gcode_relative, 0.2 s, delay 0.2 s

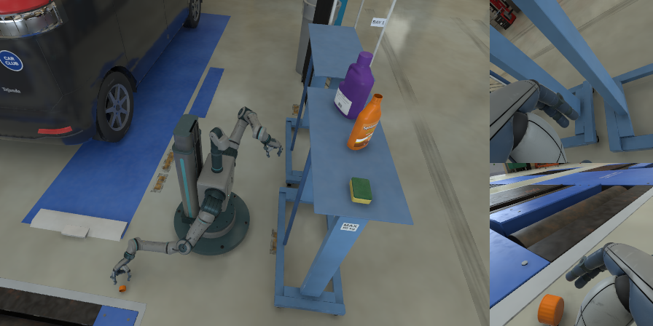R -404 -553 58, 31 -64 -71, -90 -44 0, 60, tips 15 10 122, 23 85 123, 6 85 123, -9 32 78, -18 33 70. L 358 199 570, 0 0 -100, -87 -50 0, 51, tips 15 -15 122, 24 -81 123, 6 -81 123, -8 -31 78, -18 -32 70. Camera 373 -1103 1845, -10 68 -73, 98 19 4

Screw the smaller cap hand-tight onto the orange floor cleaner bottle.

T1 G91 G1 X4.7 Y-9.4 Z-10.3 A0.1 B0.2 C0.3 S60.3
T2 G91 G1 X0.0 Y0.0 Z0.0 A0.0 B0.0 C0.0 S51.6
